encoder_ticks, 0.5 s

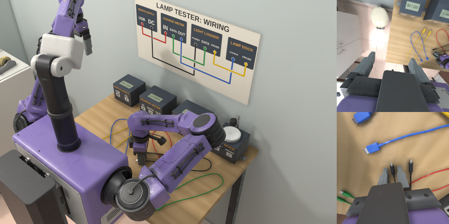R joints 109 14 64 113 -59 -75 -10, 360 14 15, 0 0 -100, 83 55 -1, 25. L joints 158 -15 -48 86 61 -108 -10, 445 418 356, 0 0 -100, 0 -100 0, 94. Torso joints 720. Base. Camera -326 -681 1104, 59 48 -65, 63 -78 0
3289,2203,2775,3334,1382,1191,1938,25,3842,1875,1498,3029,2744,814,1936,94,720,0,0,2048

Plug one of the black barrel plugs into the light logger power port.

3290,2202,2775,3333,1382,1191,1938,10,3842,1875,1498,3029,2744,814,1936,94,720,0,0,2048
